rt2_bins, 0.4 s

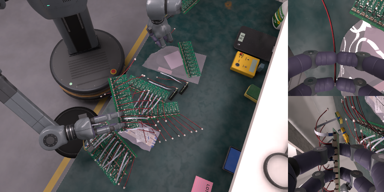R 774 114 158, 0 99 -14, -37 -13 -92, 0, tips 22 -6 175, 22 9 175, -22 10 174, -22 -6 174. L 407 425 72, -5 18 -98, 96 29 0, 0, tips 22 8 156, 22 -8 156, -22 -11 156, -22 9 157. Camera 1043 115 1006, -36 13 -92, 32 95 1

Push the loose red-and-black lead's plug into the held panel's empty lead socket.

0 128 128 128 128 128 128 255 128 128 128 128 128 128 128 128 128 128 128 128 146 118 149 132 128 70 255 128 128 128 128 128 128 128 128 128 128 128 128
